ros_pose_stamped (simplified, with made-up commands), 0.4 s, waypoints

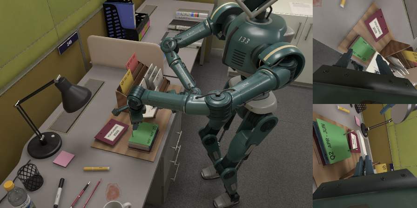R 474 -40 174, 93 -20 -31, 27 -18 95, 5. L 606 76 229, 8 -33 -94, -3 -94 33, 70. Base. Camera 703 883 1047, -18 -72 -67, -96 26 -2
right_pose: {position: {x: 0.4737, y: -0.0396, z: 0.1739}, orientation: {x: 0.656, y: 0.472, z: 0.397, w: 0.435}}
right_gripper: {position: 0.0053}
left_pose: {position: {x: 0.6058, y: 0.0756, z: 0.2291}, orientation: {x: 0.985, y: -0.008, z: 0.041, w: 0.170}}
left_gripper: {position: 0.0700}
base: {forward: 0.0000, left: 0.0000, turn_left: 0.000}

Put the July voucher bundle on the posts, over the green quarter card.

right_pose: {position: {x: 0.5145, y: 0.0225, z: 0.1280}, orientation: {x: 0.570, y: 0.450, z: 0.434, w: 0.533}}
right_gripper: {position: 0.0001}
left_pose: {position: {x: 0.6057, y: 0.0759, z: 0.2292}, orientation: {x: 0.985, y: -0.008, z: 0.041, w: 0.170}}
base: {forward: -0.0001, left: 0.0002, turn_left: 0.000}
